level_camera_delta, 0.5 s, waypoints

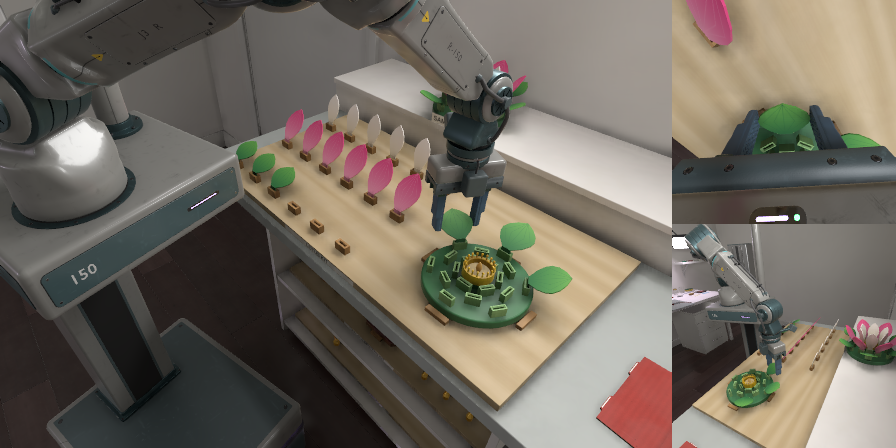R 194 477 590, 0 100 -2, 98 0 18, 57. Base. Camera 549, -1 63 77, 100 2 0

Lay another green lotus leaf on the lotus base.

R500494499500500500515 B500500500
